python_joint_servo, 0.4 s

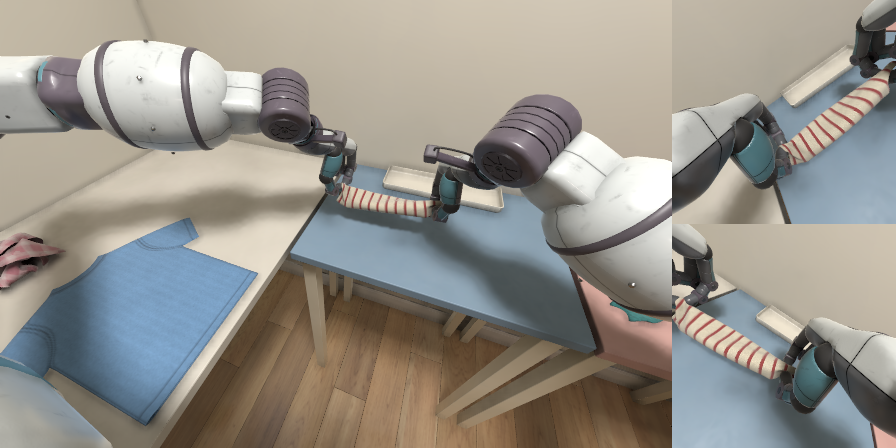R joints 100 31 -60 117 45 -92 60, 716 24 81, -1 9 -100, 98 21 1, 0, tips 24 45 133, 28 65 135, 9 56 79. L joints -40 113 73 124 62 -60 63, 703 245 79, 1 -8 -100, -100 8 -1, 0, tips 24 -46 133, 28 -64 135, 9 -56 79. Torso joints 288. Base. Camera 249 36 441, 65 32 -69, 44 -90 0
right.servo_j([1.752, 0.542, -1.044, 2.049, 0.792, -1.603, 1.054])
right.gripper.move(0.000)
right.move_thumb(0.024, 0.045, 0.133)
right.move_index(0.028, 0.065, 0.135)
right.move_middle(0.009, 0.056, 0.079)
left.servo_j([-0.690, 1.976, 1.278, 2.163, 1.086, -1.039, 1.107])
left.gripper.move(0.000)
left.move_thumb(0.024, -0.046, 0.133)
left.move_index(0.028, -0.064, 0.135)
left.move_middle(0.009, -0.056, 0.079)
torso.move(0.288)
base.move(0.000, 0.000, 0.000)

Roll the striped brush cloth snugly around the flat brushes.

right.servo_j([1.730, 0.546, -1.054, 2.052, 0.770, -1.587, 1.055])
right.move_thumb(0.026, 0.063, 0.124)
right.move_index(0.031, 0.047, 0.124)
right.move_middle(0.009, 0.055, 0.079)
left.servo_j([-0.693, 1.973, 1.275, 2.169, 1.078, -1.037, 1.112])
left.move_thumb(0.026, -0.064, 0.124)
left.move_index(0.032, -0.046, 0.124)
left.move_middle(0.009, -0.055, 0.079)
